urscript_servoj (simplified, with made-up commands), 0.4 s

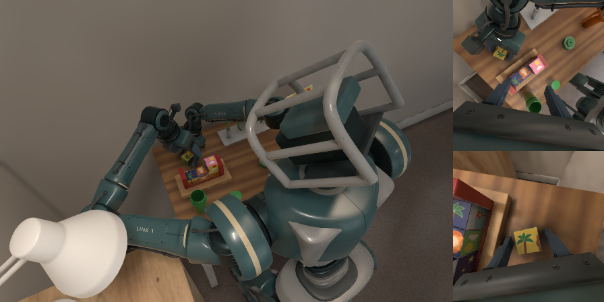R joints 81 -15 -107 28 -59 67 -70, 538 136 23, -12 37 -92, 96 29 -1, 65. L joints 86 52 -74 110 102 -87 0, 430 156 204, 1 -33 -94, -85 -50 17, 68. Torso joints 345. Base. Camera -166 327 969, 54 -28 -79, -53 -85 -6
right: servoj([1.4112, -0.2650, -1.8612, 0.4962, -1.0311, 1.1628, -1.2265])
right: rq_move(105)
left: servoj([1.5021, 0.9059, -1.2871, 1.9179, 1.7811, -1.5118, 0.0077])
left: rq_move(96)
set_torso([0.345])
set_base([0.000, 0.000, 0.0000])

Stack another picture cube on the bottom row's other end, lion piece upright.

right: servoj([1.4086, -0.2628, -1.8621, 0.5044, -1.0336, 1.1538, -1.2229])
right: rq_move(175)
left: servoj([1.4504, 1.0310, -1.2573, 1.8730, 1.9886, -1.3264, 0.4447])
set_torso([0.343])
set_base([0.000, 0.000, 0.0001])
